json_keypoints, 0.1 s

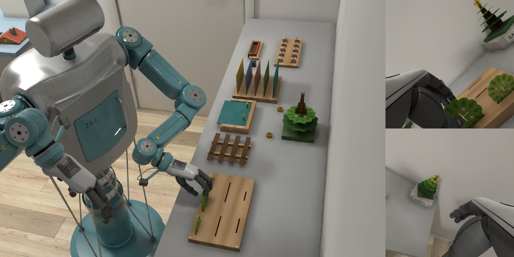R 496 -334 391, 0 0 -100, 100 0 0, 96, tips 15 -12 123, 21 106 124, 4 106 125. L 518 28 82, 40 15 -90, -85 -31 -43, 26, tips 15 -26 124, 21 -67 125, 5 -68 125. Base. Camera 1097 -653 1133, -49 57 -66, 80 59 -8
{"right": {"points": [496.2, -334.5, 511.2, 438.2, -334.3, 391.2, 554.2, -334.3, 391.2], "thumb": [15.0, -12.0, 123.1], "index": [21.2, 105.6, 124.2], "middle": [4.1, 106.3, 125.3]}, "left": {"points": [470.3, 10.0, 190.3, 498.5, 20.4, 71.9, 538.0, 34.9, 91.6], "thumb": [14.9, -26.2, 123.8], "index": [21.1, -67.5, 125.2], "middle": [4.5, -67.8, 125.2]}, "base": [0.0, 0.0, 0.000]}

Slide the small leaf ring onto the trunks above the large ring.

{"right": {"points": [496.2, -334.6, 511.1, 438.2, -334.4, 391.1, 554.2, -334.4, 391.1]}, "left": {"points": [470.4, 10.1, 190.6, 502.8, 22.1, 74.2, 533.9, 33.5, 89.8], "thumb": [14.4, -34.2, 123.3], "index": [22.1, -63.5, 125.2], "middle": [4.5, -62.8, 125.2]}, "base": [0.1, 0.1, 0.000]}
